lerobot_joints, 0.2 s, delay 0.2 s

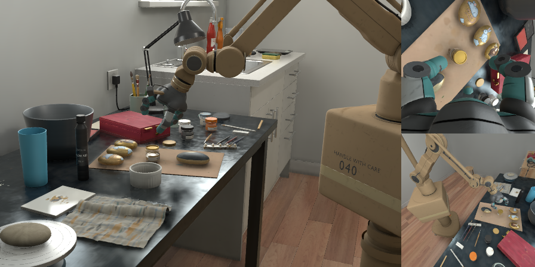R joints 31 53 139 -8 61 75, 630 -393 140, 36 -35 -86, -29 -92 25, 80, tips 0 -50 120, 44 25 120, -44 25 119. Torso joints 115. Camera 1178 903 504, -45 -85 -28, -89 46 3
{"j1.pos": 31.2, "j2.pos": 52.7, "j3.pos": 138.9, "j4.pos": -7.7, "j5.pos": 60.8, "j6.pos": 74.9, "grip.pos": 60, "thumb_x.pos": 0.0, "thumb_y.pos": -50.1, "thumb_z.pos": 119.6, "index_x.pos": 43.8, "index_y.pos": 25.3, "index_z.pos": 119.6, "middle_x.pos": -43.5, "middle_y.pos": 25.1, "middle_z.pos": 119.4, "t1.pos": 114.8}

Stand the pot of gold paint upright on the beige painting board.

{"j1.pos": 31.1, "j2.pos": 51.6, "j3.pos": 138.6, "j4.pos": -7.8, "j5.pos": 60.7, "j6.pos": 75.0, "grip.pos": 60, "thumb_x.pos": 0.0, "thumb_y.pos": -49.9, "thumb_z.pos": 119.5, "index_x.pos": 44.3, "index_y.pos": 25.3, "index_z.pos": 119.4, "middle_x.pos": -43.8, "middle_y.pos": 26.0, "middle_z.pos": 119.3, "t1.pos": 114.8}
